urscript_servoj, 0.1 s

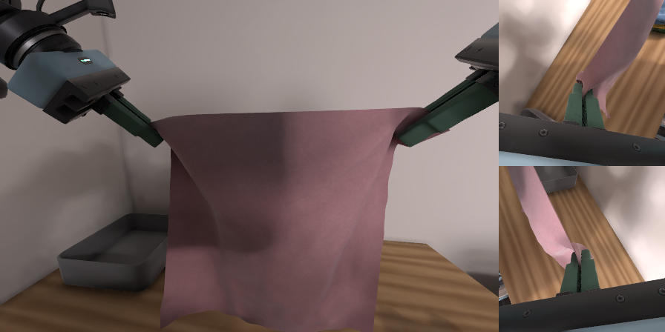R joints 155 44 -59 98 107 -90 -12, 486 -156 1207, 50 52 -69, 87 -30 40, 2. L joints 148 46 -50 98 104 -96 -16, 491 196 1201, 51 -51 -69, -86 -30 -41, 3. Torso joints 255. Base. Head 8 12. Camera 251 13 1209, 97 14 -21, 14 -99 0
servoj([2.7086, 0.7698, -1.0352, 1.7184, 1.8687, -1.5793, -0.2174]) # right
rq_move(250) # right
servoj([2.5866, 0.8080, -0.8742, 1.7166, 1.8165, -1.6831, -0.2766]) # left
rq_move(249) # left
set_torso([0.255])
set_base([0.000, 0.000, 0.0000])
set_head([0.1393, 0.2088])

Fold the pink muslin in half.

servoj([2.7079, 0.7715, -1.0347, 1.7197, 1.8690, -1.5776, -0.2180]) # right
rq_move(255) # right
servoj([2.5869, 0.8077, -0.8735, 1.7156, 1.8171, -1.6838, -0.2775]) # left
rq_move(255) # left
